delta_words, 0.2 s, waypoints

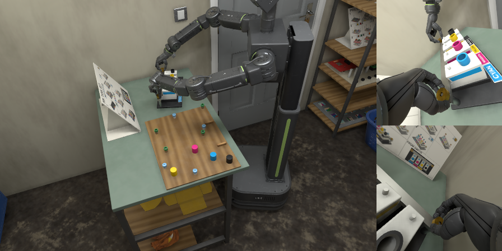R -249 1030 1644, 0 100 0, -100 0 -4, 15, tips 14 26 104, 19 48 104, 5 57 106, -8 36 47, -18 35 43. L -253 1031 1361, 0 100 0, 38 0 -92, 25, tips 14 -21 105, 21 -58 106, 5 -58 106, -9 -36 47, -18 -35 43. Base. Camera 1127, -5 69 72, 100 7 0

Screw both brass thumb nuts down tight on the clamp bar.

R away 6 tipaway 0 close 14t492517493i499497499m499483493r500499501l500500500 L right 0 ccw 13 open 5t499504499i500497499m500496500r500501500l501501501 B500500500
